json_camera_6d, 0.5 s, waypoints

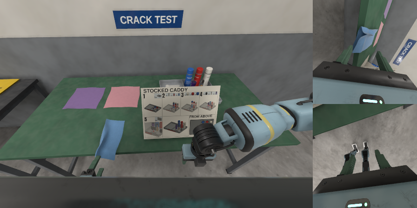R 154 248 509, -1 69 72, 100 0 1, 58. L -268 286 552, -3 -38 92, -1 -92 -38, 70. Base. Head 0 46. Camera 641, 0 -70 -72
{"right": {"position": [0.154, 0.248, 0.509], "rotation": [-0.008, -0.723, 0.691, 1.000, -0.002, 0.010], "gripper": 0.058}, "left": {"position": [-0.268, 0.286, 0.552], "rotation": [-0.999, 0.019, -0.030, -0.007, -0.925, -0.380], "gripper": 0.070}, "base": [0.000, 0.000, 0.000], "head": [0.002, 0.799]}

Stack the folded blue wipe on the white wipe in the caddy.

{"right": {"position": [0.154, 0.248, 0.509], "rotation": [-0.008, -0.723, 0.691, 1.000, -0.002, 0.010], "gripper": 0.058}, "left": {"position": [-0.266, 0.322, 0.573], "rotation": [-0.999, 0.018, -0.029, 0.007, -0.710, -0.704], "gripper": 0.073}, "base": [0.000, 0.000, 0.000], "head": [0.000, 0.799]}
